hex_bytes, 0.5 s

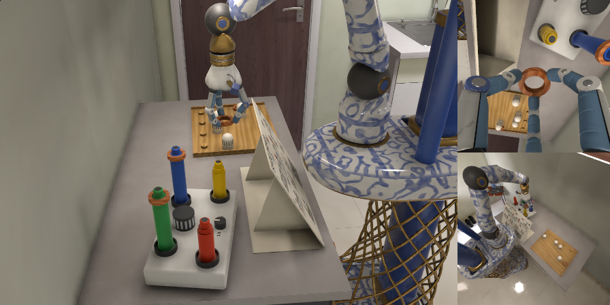R -24 476 977, 0 100 1, -98 0 20, 41, tips 0 -27 146, 25 15 146, -25 15 146. Base. Camera 1552, -2 51 86, 100 3 0

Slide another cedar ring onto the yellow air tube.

A92871B458038017F2D01800800800800800800800800800800800800
